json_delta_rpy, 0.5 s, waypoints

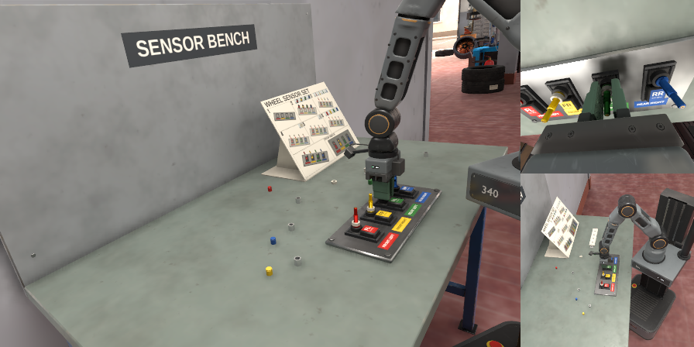R 263 -270 44, 0 0 -100, -87 -50 0, 17. Base. Camera 794 404 435, -28 -90 -34, -93 34 -13

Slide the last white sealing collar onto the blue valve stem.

{"arm": {"position": {"x": 0.0, "y": 0.0, "z": 2.8}, "grip": 0.34}}
